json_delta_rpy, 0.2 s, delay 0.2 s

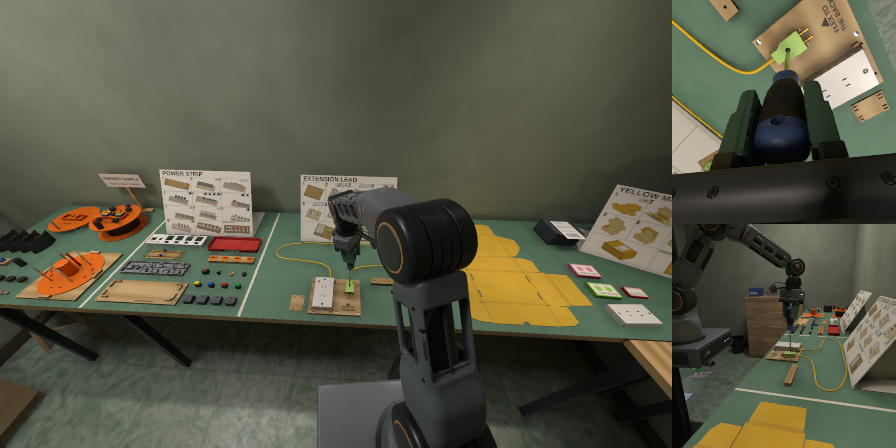R 497 84 199, -10 -15 -98, -85 53 0, 31. Base. Camera 24 162 745, 75 -4 -66, -6 -100 0

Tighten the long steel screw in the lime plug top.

{"arm": {"position": {"x": 0.3, "y": -0.3, "z": -4.1}, "rotation": {"roll": 0.0, "pitch": 0.0, "yaw": -10.9}, "grip": 0.23}}
